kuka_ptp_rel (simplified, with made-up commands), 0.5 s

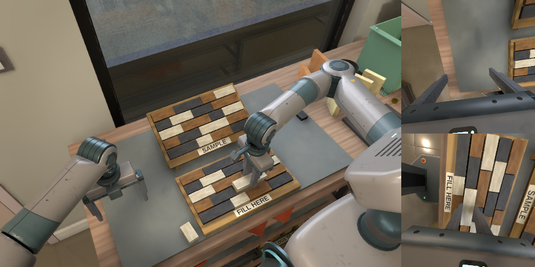R joints 85 21 -90 128 -95 91 17, 419 -29 85, 0 0 -100, 100 -1 0, 33. L joints 112 69 -110 123 97 -86 -128, 480 387 154, 0 0 -100, 0 -100 0, 128. Torso joints 639. Base. Camera 13 346 957, 58 -28 -77, -45 -89 -2

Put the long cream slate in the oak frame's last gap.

R: PTP_REL {A1 -0.20, A2 0.23, A3 -0.14, A4 0.09, A5 -0.28, A6 -0.07, A7 -0.14}
R: GRIP(22.9)
L: PTP_REL {A1 -0.05, A2 -0.32, A3 0.14, A4 0.05, A5 0.11, A6 0.01, A7 0.36}
